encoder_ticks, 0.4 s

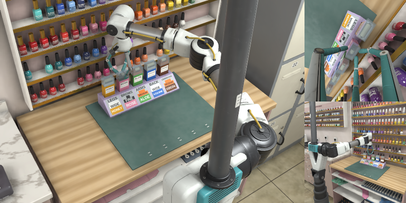R joints 104 23 -98 58 98 -88 36, 779 -210 148, 6 0 -100, 100 -4 6, 34, tips 0 -34 198, 14 12 196, -13 12 196. Torso joints 290. Base. Camera -329 477 1192, 58 -45 -68, -59 -81 4
3234,2311,928,2703,3161,1050,2457,34,0,-34,198,14,12,196,-13,12,196,290,0,0,2048

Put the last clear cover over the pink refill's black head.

3238,2311,930,2702,3162,1045,2456,53,0,-35,199,27,16,199,-28,16,199,290,0,0,2048
